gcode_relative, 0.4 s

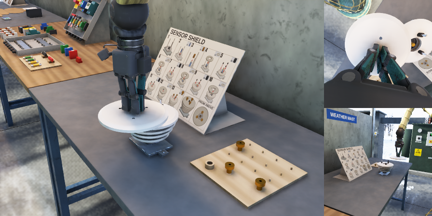R 488 -373 201, 0 0 -100, 100 -5 0, 8. Camera -137 -812 555, 78 44 -43, 49 -87 0

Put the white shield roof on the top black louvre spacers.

G91 G1 X67.4 Y16.6 Z-8.0 A0.0 B0.0 C0.0 S0.3
